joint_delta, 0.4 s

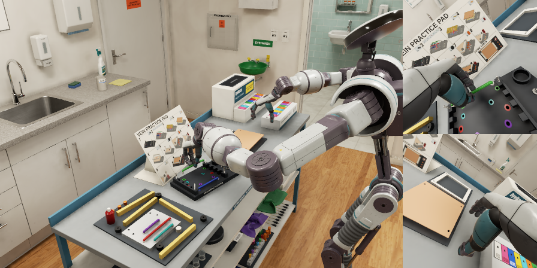R joints 67 64 -63 123 -138 71 -121, 632 -272 131, 0 0 -100, 100 -1 0, 100, tips 22 -2 153, 30 119 155, 6 119 154. L joints 71 59 -64 98 57 -55 27, 753 330 91, -1 0 -100, -97 24 1, 4, tips 21 -45 153, 34 -70 154, 9 -70 154. Torso joints 531. Base. Camera -117 1633 1023, 48 -76 -44, -85 -52 -3

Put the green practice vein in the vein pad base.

R500501500500500499500499t500500500m500499500 L483489496487488521495496t501487496i499506499m499506497 B500500500
